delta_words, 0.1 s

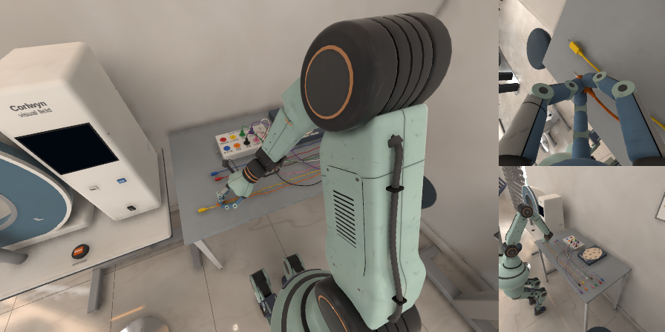R -100 574 284, -65 72 -25, 66 70 27, 3, tips 0 -4 144, 11 3 147, -11 4 147. Base. Head -22 52. Camera 629, 0 79 62, 100 0 0

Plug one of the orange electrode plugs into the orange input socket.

R right 1 up 1 tipaway 0 close 3t500509495i480492488m520491487 B500500500
